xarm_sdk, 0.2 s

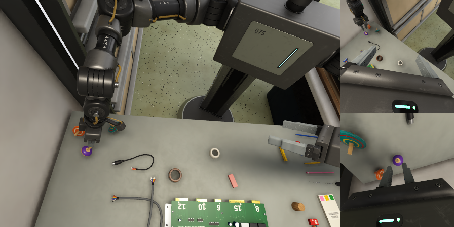R 686 -461 94, 39 -18 -90, 81 54 24, 28. L 477 72 339, -17 -77 -61, -80 47 -37, 110. Camera 749 -168 724, -43 -11 -90, -42 90 9
right.set_servo_cartesian([686.4, -460.7, 94.1, 165.1, 20.7, 118.3])
right.set_gripper_position(216)
left.set_servo_cartesian([477.4, 72.1, 338.7, -148.8, -44.2, -143.4])
left.set_gripper_position(850)

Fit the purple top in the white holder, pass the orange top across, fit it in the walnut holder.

right.set_servo_cartesian([690.9, -462.0, 82.8, 165.1, 20.6, 118.3])
left.set_servo_cartesian([477.7, 72.4, 338.5, -148.8, -44.2, -143.4])
